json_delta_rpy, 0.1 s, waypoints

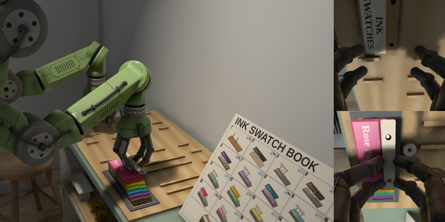R 387 -108 814, 0 0 -100, 100 1 0, 10, tips 18 -13 146, 18 13 145, -18 13 146, -18 -13 145. L 394 230 790, 0 0 -100, 100 -8 0, 68, tips 18 42 146, 18 -42 147, -18 -42 147, -18 42 146. Base. Camera -12 -978 1368, 46 80 -38, 88 -48 5

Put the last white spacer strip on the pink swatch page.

{"right": {"position": {"x": 0.0, "y": 0.3, "z": -4.3}, "rotation": {"roll": 0.3, "pitch": 0.0, "yaw": 0.9}, "grip": 0.00, "thumb": {"thumb_x": 0.0, "thumb_y": 25.9, "thumb_z": -13.9}, "index": {"index_x": 0.0, "index_y": -35.9, "index_z": -22.9}, "middle": {"middle_x": 0.0, "middle_y": -35.8, "middle_z": -21.8}, "ring": {"ring_x": 0.0, "ring_y": 35.0, "ring_z": -21.0}}, "left": {"position": {"x": -0.1, "y": 0.3, "z": 0.3}, "rotation": {"roll": 0.7, "pitch": 0.1, "yaw": 0.2}, "thumb": {"thumb_x": 0.0, "thumb_y": 0.2, "thumb_z": 0.0}, "index": {"index_x": 0.0, "index_y": -0.5, "index_z": 0.0}, "middle": {"middle_x": 0.0, "middle_y": -0.6, "middle_z": 0.0}, "ring": {"ring_x": 0.0, "ring_y": 0.5, "ring_z": 0.0}}, "base": {"forward": -0.1, "left": -0.1, "turn_left": 0.0}}
